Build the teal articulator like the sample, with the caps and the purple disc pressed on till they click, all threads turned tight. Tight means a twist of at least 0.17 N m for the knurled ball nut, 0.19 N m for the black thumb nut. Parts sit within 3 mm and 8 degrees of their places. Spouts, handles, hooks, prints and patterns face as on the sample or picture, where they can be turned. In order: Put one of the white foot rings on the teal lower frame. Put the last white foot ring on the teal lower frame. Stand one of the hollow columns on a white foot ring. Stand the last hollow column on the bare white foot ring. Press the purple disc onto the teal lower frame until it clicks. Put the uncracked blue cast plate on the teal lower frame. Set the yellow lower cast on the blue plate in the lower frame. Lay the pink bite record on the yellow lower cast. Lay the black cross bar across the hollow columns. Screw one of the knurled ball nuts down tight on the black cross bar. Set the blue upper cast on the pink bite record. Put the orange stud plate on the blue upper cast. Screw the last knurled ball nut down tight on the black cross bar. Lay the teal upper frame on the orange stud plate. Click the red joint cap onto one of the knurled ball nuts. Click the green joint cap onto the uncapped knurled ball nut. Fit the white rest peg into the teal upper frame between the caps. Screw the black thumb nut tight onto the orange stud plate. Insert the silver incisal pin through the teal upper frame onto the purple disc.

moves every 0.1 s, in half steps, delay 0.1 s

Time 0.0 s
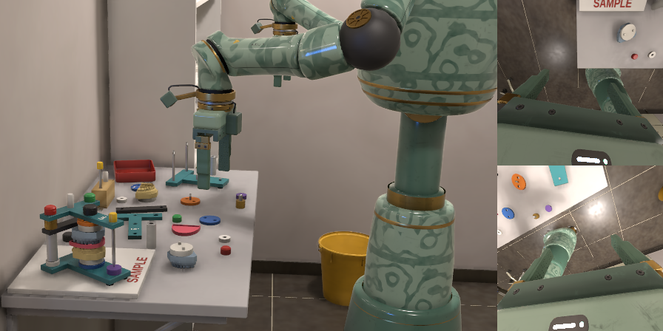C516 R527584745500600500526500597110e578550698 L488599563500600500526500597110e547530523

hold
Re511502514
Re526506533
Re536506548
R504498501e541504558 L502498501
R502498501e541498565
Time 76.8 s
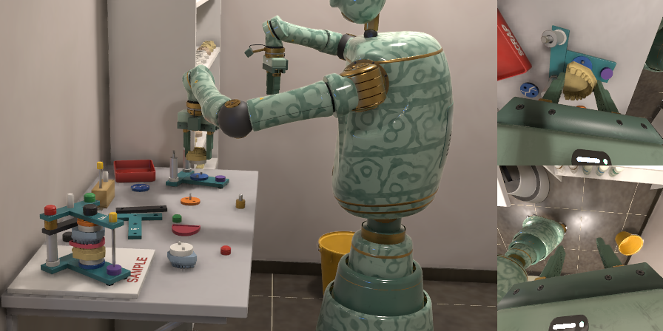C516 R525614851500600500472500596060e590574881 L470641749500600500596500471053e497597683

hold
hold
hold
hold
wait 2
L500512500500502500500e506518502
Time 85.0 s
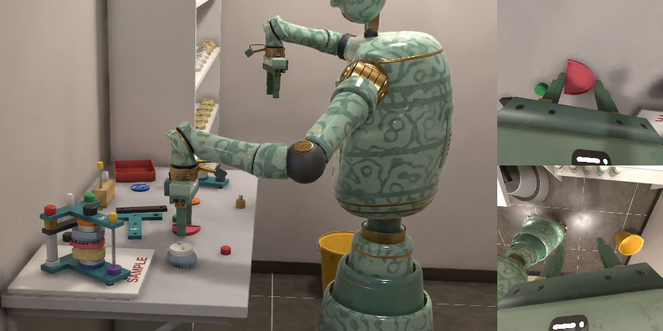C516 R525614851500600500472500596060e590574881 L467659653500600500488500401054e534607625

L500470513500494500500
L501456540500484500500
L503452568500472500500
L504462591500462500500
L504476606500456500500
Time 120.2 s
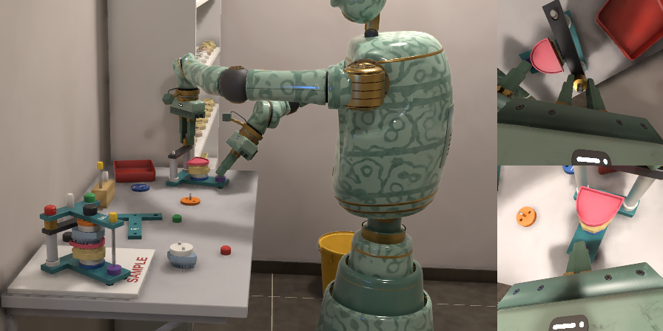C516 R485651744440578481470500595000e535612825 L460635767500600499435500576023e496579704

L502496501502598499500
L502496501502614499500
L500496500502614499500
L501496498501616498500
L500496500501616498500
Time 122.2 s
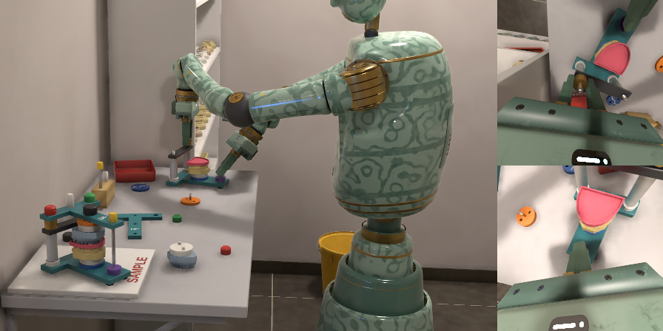C516 R485651744440578481470500595000e535612825 L460635766499600500477500403023e500596708

L500496500500610500500
L500496500500576500500e505510510
L500496500500538500510
L500496500500514500509
hold
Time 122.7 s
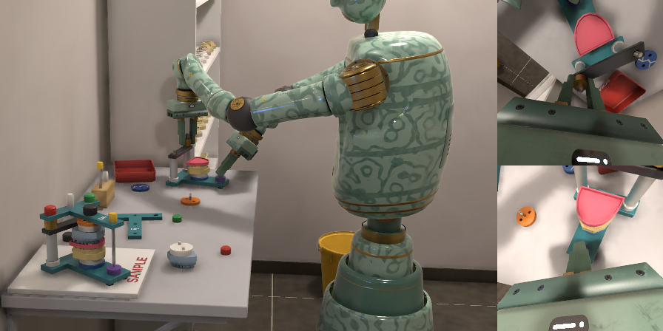C516 R485651744440578481470500595000e535612825 L460635767499600500414500449029e502600710

hold
L500502500500490500500
L500500500500450500500
L498500499500408500500
L499500498501388498500
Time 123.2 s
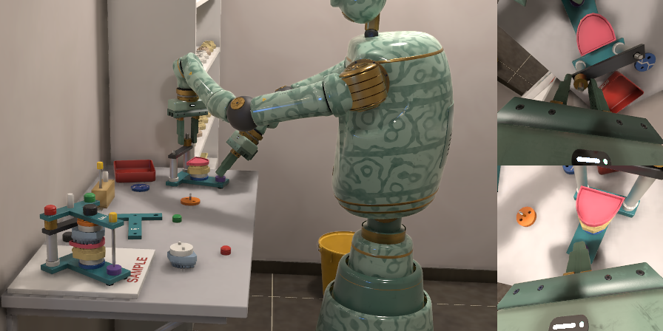C516 R485651744440578481470500595000e535612825 L460635767499600500423499437032e501599710

L501500498501384498500
L498500499500384500500
L498500499498384499500
L501500498500384500500
L501500498500384500500
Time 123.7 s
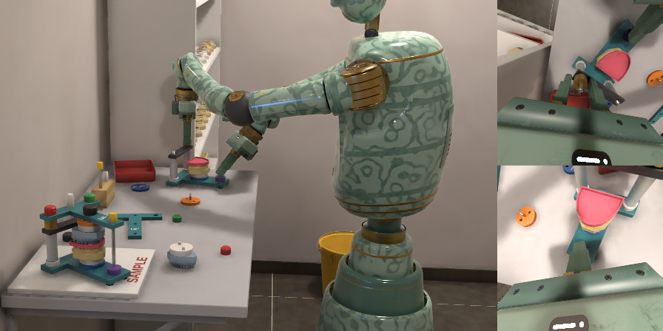C516 R485651744440578481470500595000e535612825 L460635767500600499519500402032e500595708

L501500498500384500500
L500498500500384500500
L500500500501386498500
L500500500501384498500
L500500500500384500500
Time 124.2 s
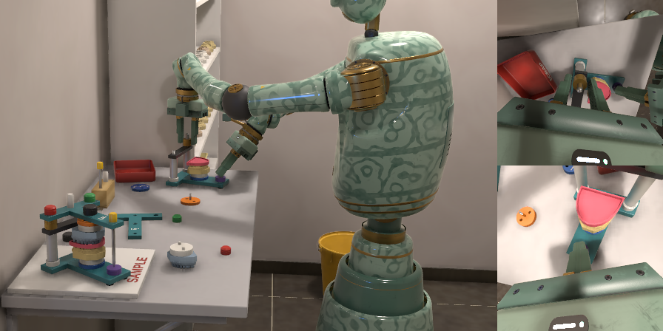C516 R485651744440578481470500595000e535612825 L460635766500600499596500472032e498591706

L500498500500384500500
L501500498500384500500
L501500498500384500500
L500500500500386500500
L500500500500386500500
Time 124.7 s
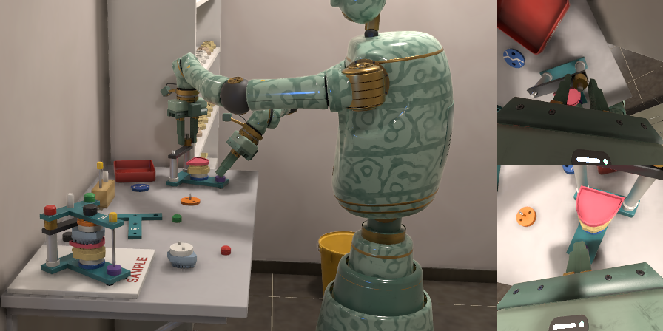C516 R485651744440578481470500595000e535612825 L460635766500600500569500573032e497586704

L500500500500384500500
L500500500501384498500
L498498499500384500500
L498500499500390500500
L500500500500426500500
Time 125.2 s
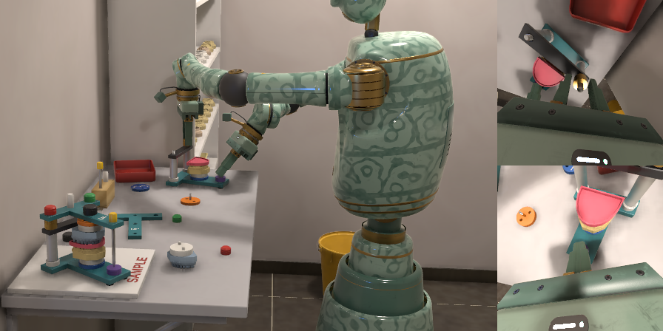C516 R485651744440578481470500595000e535612825 L460635767500600500467500594032e496581704

L500500500500464500468
L500498500500486500500
hold
hold
hold
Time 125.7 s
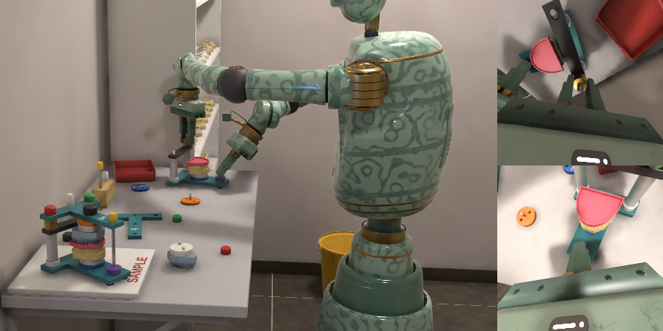C516 R485651744440578481470500595000e535612825 L460635767500600500435500576023e496579704

hold
L498500499500550500500
L499500498500598500500
L499500498500614500500
L498500499500614500500
L498500499500616500500
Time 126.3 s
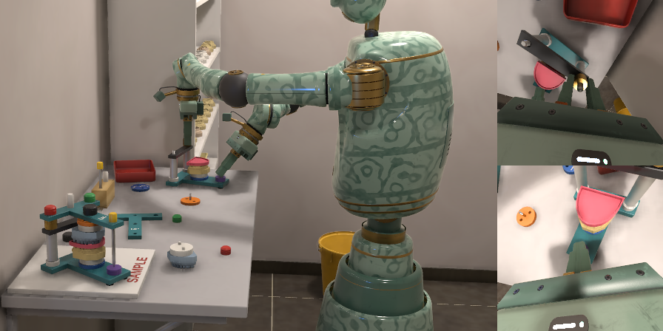C516 R485651744440578481470500595000e535612825 L460635767500600500498500600023e496582704

L498500499500616500500
L498500499500616500500
L498500499500616500500
L498500499501616498500
L498500499501616498500
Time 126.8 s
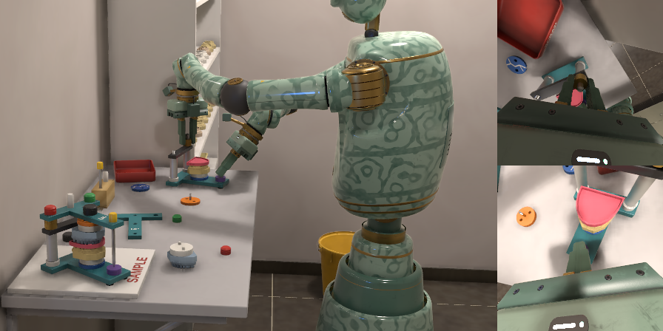C516 R485651744440578481470500595000e535612825 L460635766500600500588500547023e497587705

L498500501500616500500
L498500501500614500500
L499500502501614498500
L499500502501616498500
L499500502500616500500
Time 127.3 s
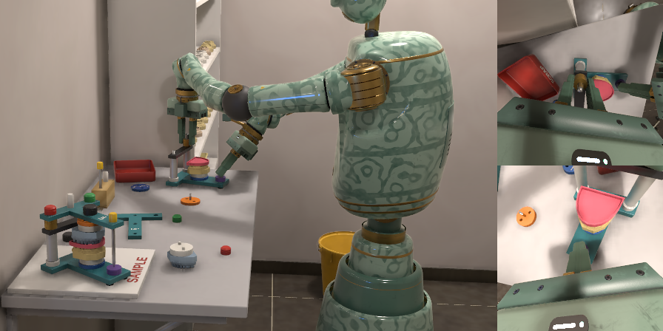C516 R485651744440578481470499595000e535612825 L460635766500600500583500444023e498591706

L499500502500616500500
L499500502500616500500e507520511
L500500500500616500500
L500500500500616500500
L500500500500616500500
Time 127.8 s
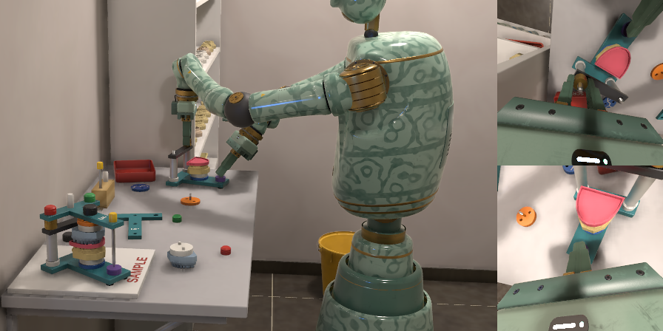C516 R485651744440578481470500595000e535612825 L460635766499600500488500401023e500596708

L500500500500616500500
L500500500500608500500
L500500500500574500500
L500500500500538500510
L500500500500514500509
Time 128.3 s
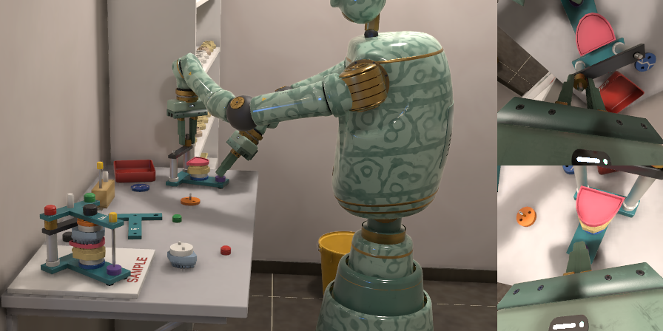C516 R485651744440578481470500595000e535612825 L460635767500600500416500446023e501599710

hold
hold
L498500499500492500500
L498500499500452500500
L501500498500408500500
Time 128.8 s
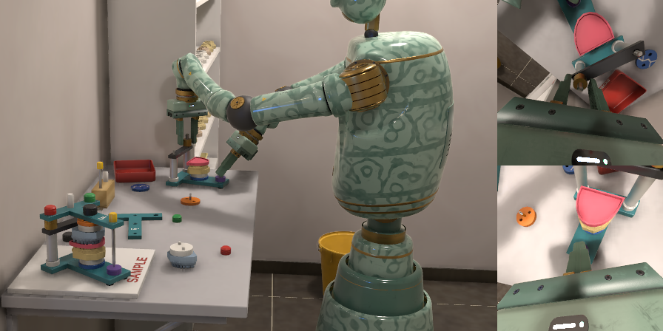C516 R485651744440578481470500595000e535612825 L460635767500600500418500443032e501599710

L501500498500388500500
L498498499500384500500
L498498499500384500500
L500500500501384498500
L500500500501384498500
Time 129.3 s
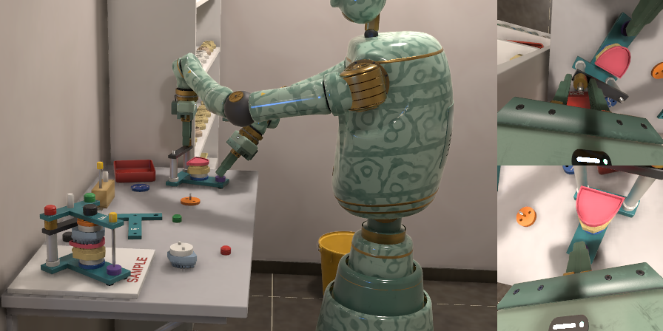C516 R485651744440578481470500595000e535612825 L460635766499600500508500400032e500596708

L501500498500384500500
L501500498500384500500
L501500498500384500500e497492497
L500500500500384500500
L500500500500386500500
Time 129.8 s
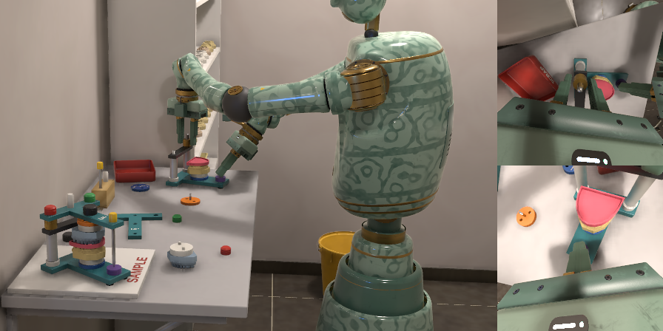C516 R485651744440578481470500595000e535612825 L460635766500600500593500462032e498592706

L500500500501384498500
L500500500501384498500
L498500499500384500500
L501500498500384500500
L501498498500386500500
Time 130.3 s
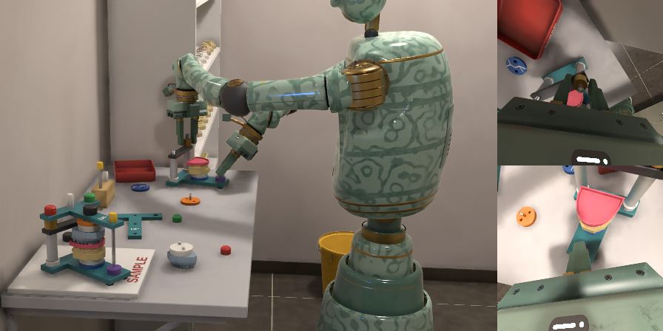C516 R485651744440578481470500595000e535612825 L460635766500600500576500565032e497588705

L500500500500386500500
L500500500500384500500
L500500500501384498500
L500500500501384498500
L498500499500390500500
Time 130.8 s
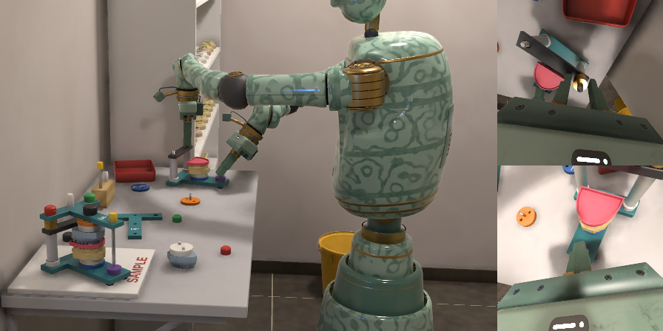C516 R485651744440578481470500595000e535612825 L460635767500600500478500597032e496583704

L498500499500426500500
L500500500500464500468
L500500500500486500500
hold
hold
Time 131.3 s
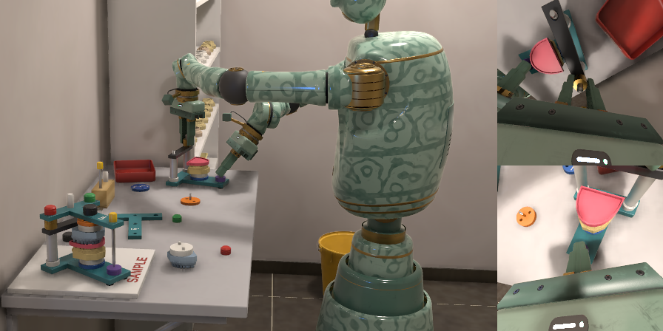C516 R485651744440578481470500595000e535612825 L460635767500600500435500576023e496580704

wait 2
L500498500500548500500
L502498501500598500500
L502498501500616500500
L502498501500616500500
L500498500500616500500
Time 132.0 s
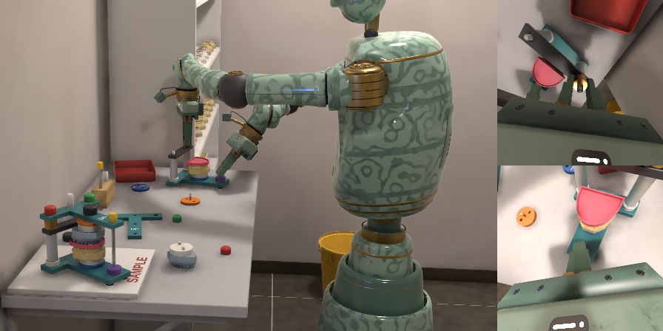C516 R485651744440578481470500595000e535612825 L460635767500600500487500599023e496583704

L500498500500616500500
L500498500500616500500
L500498500500616500500
L500498500500616500500
L500498500501614498500
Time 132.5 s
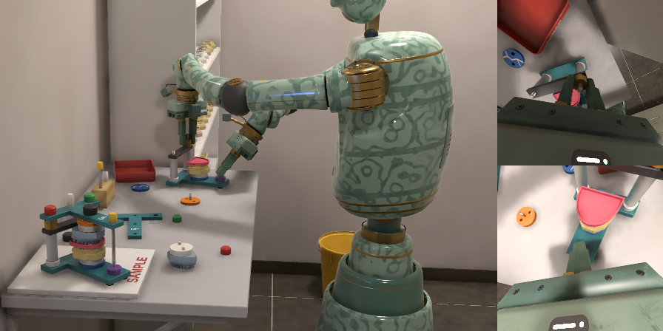C516 R485651744440578481470500595000e535612825 L460635767500600500582500557023e497588705

L500498500501614498500
L500498500501616498500
L500498500501616498500
L500498500501616498500
L500498500501616498500
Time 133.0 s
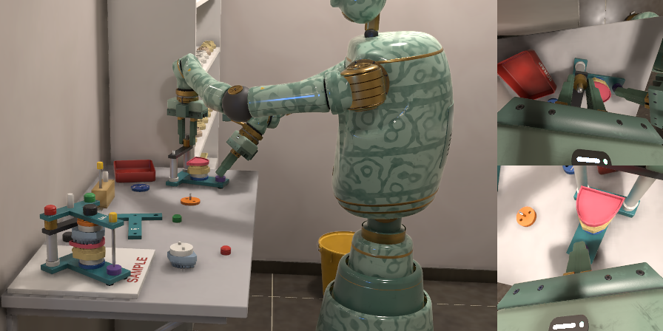C516 R485651744440578481470500595000e535612825 L460635767500600500588500453023e498592706

L500498500500616500500
L500498500500616500500
L500498500500616500500
L499498502500616500500
L499498502500616500500
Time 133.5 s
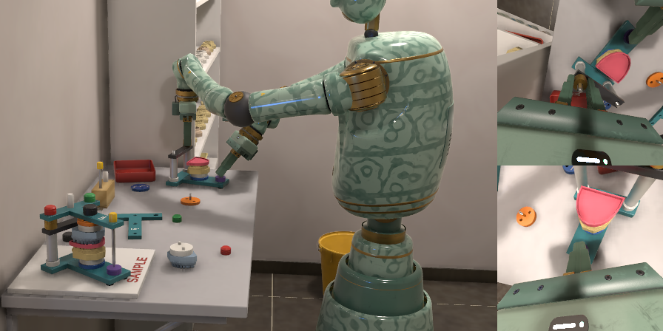C516 R485651744440578481470500595000e535612825 L460635766500600500499500400023e500596708

L500500500500490500500
hold
hold
R500514500
hold
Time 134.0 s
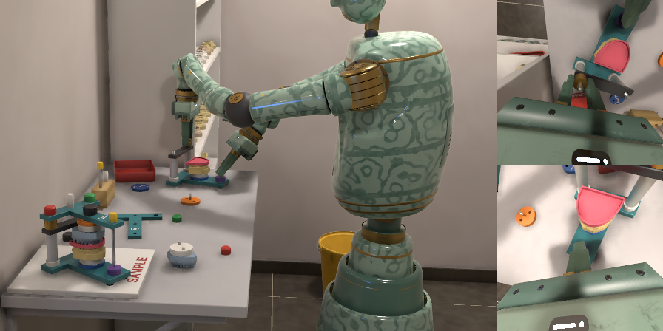C516 R485651744440578481470500595000e535612825 L460635767500600500481500402023e500596709

L501500498500500500500
L501500498500508500500
L499500498500520500500
L499498498501518498500
hold
L499498498500504500500
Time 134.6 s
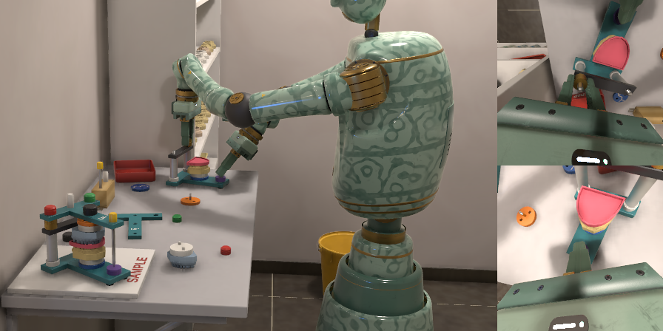C516 R485651744440578481470500595000e535612825 L460635767500600500473500404023e500597709

hold
L499498496500502500513
hold
L501500498
hold
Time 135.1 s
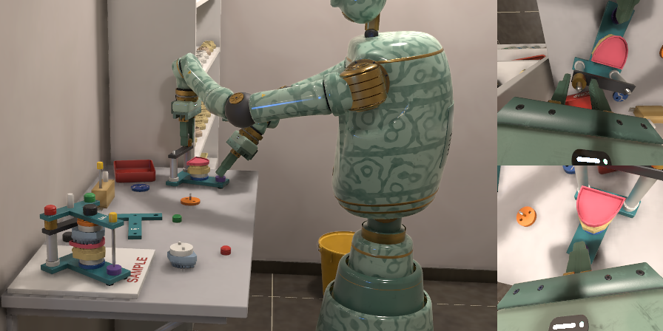C516 R485651744440578481470500595000e535612825 L460635766500600500472500404036e500596708

hold
hold
R502494501 L498480499
R503476505499500496540 L499460498500498500500
R511462533500500492500 L502446488500488500500
R525462564503500489500 L504444472500474500538
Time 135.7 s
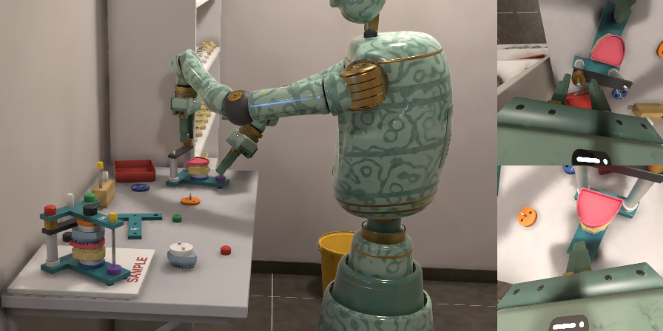C516 R485649744441579481470500595000e534611826 L459631766500600500472500404036e499594708

R533468585505500485500 L505460449500452500500
R536470594505500483500 L504482430500432500500
R537470599505500483500 L505498420501424498500
R537470601508502481500 L508504419499422498500
R539470601508502481500 L508508419499422498500
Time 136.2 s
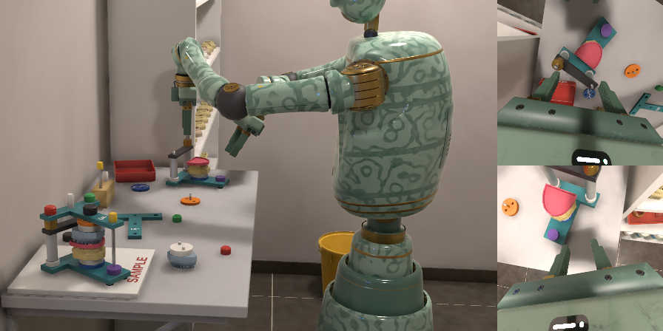C516 R493640767452586484470501595040e540602845 L460622752499600501520501402074e495588691

R539468601506500481500 L506510418501422498500
R539470599506500481500 L506510416501422498500e510496417
R539470599506500481500 L506510418498422499500
R539470601506502481500 L506512418498422499500
R539468601505502483500 L506512418499422498500
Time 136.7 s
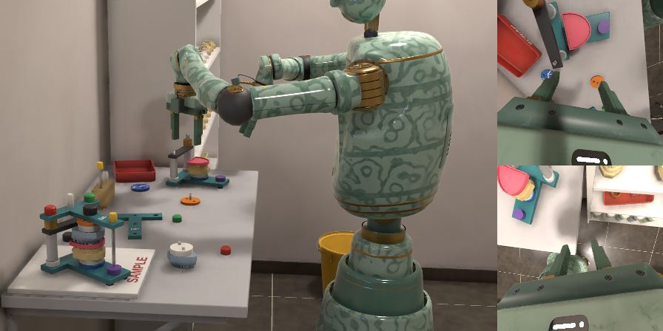C516 R503632794468594489470500595040e554590865 L462625730499600500581501441074e497585668

R539468601505500483500 L508510419501424498500
R539468601506500481500 L507508421500424500500
R539468601506502481500 L505510420498424499500
R539468601506502481500 L505510420499424498500
R539470601506500481500 L505510420500424500500
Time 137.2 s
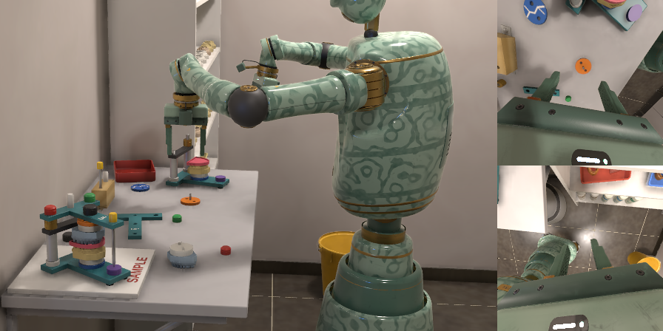C516 R513624822483598494471501596040e573581877 L463628708500600500599500510074e504582648

R539470599505500483500 L505510420500424500500
R535472586507500485500 L507510421500424500500
R528476573506500487500 L507508421498424499500
R521484556503500489500 L505510420499422498500
R516490538502500492500 L505510420500422500500
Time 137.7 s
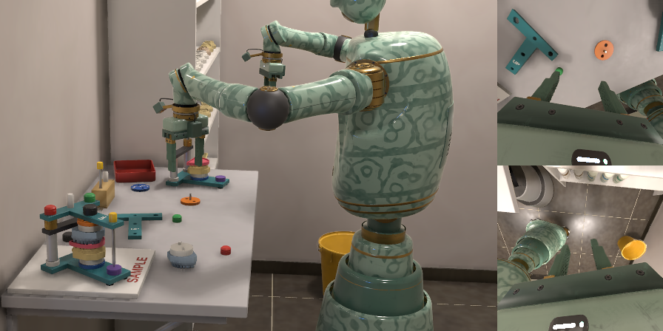C516 R522617846498600499471501596040e586575881 L465631686500600500567500574074e515579633

R509494519 L505510420500424500500
L505510420500424500500
L505510420498424499500
L505510420498424499500
L507508421500424500500
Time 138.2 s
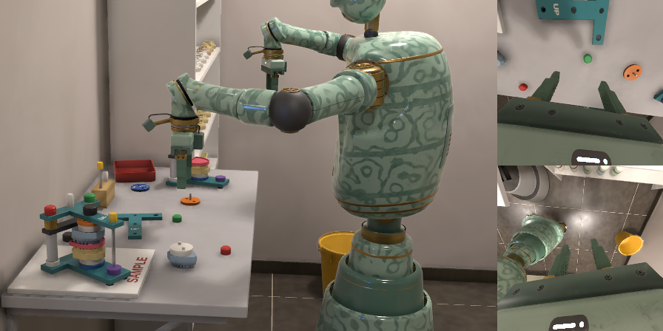C516 R524615851501600500471501596040e589575881 L466634664500600500500500600074e526578623

L507508421500424500500
L505510420500424500500
L505510420500424500500
L505508422500424500500
L505508422498424499500
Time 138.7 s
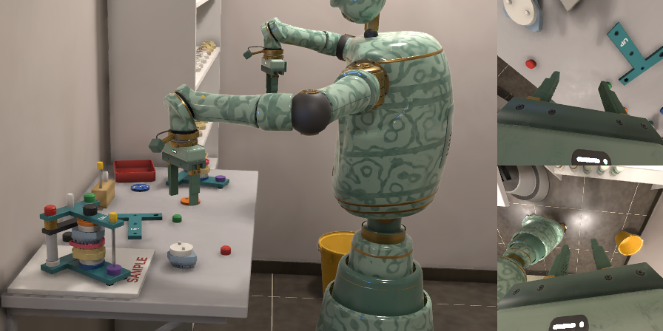C516 R524615851501600500471500596040e589575881 L468636642500600501433500574074e536578617

L505510420498424499500
L505510420498424499500
L507508421499426502500
L505508426499428502500
L505508435498438499500
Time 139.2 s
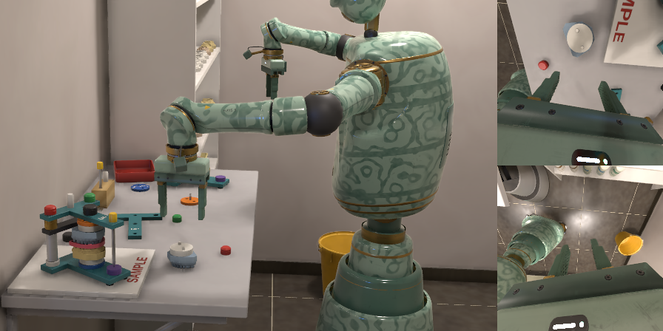C516 R524615851501600500471500596040e589575881 L469639620500600500401500511074e541577615

L503506447498450499500
L502504459500460500500
L502502467499468502500
L502502480498482501500
hold
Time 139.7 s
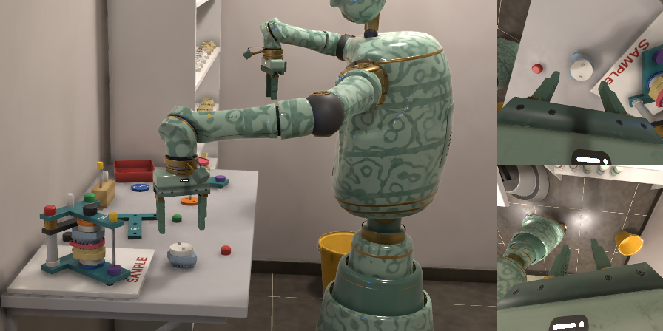C516 R524615851501600500471500596040e589575881 L470641606500600501406500465074e541578615

L502500501500500500500
hold
hold
L500498500
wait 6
L502498501
hold
hold
hold
L499516502
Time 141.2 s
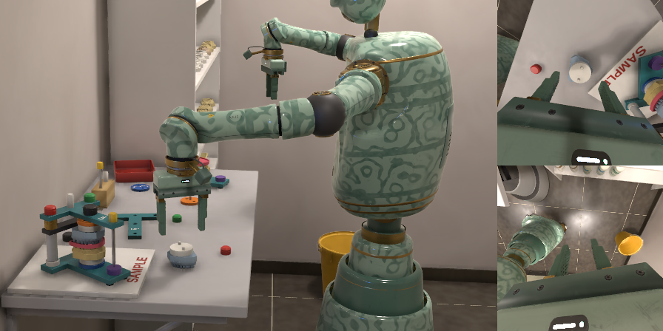C516 R524615851501600500471500596040e589575881 L470641605500600500407500463074e541578614

L499532502500498500500
L499538502
L500536500500498500500
L500536500
L500534500
